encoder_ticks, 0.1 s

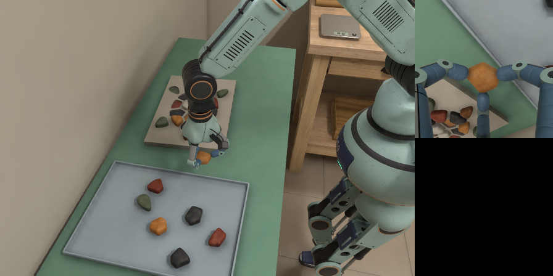R joints -14 38 98 -2 41 2, 510 122 72, 0 -1 -100, 97 22 0, 40, tips 0 -30 133, 24 13 132, -24 13 133. Torso joints 322. Base. Camera 418 768 765, 9 -72 -69, -99 -10 -1
1894,2484,3161,2026,2509,2073,40,0,-30,133,24,13,132,-24,13,133,322,0,0,2048

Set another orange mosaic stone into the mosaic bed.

1972,2489,3144,2033,2519,2009,26,0,-23,130,13,8,126,-13,7,127,322,0,0,2048
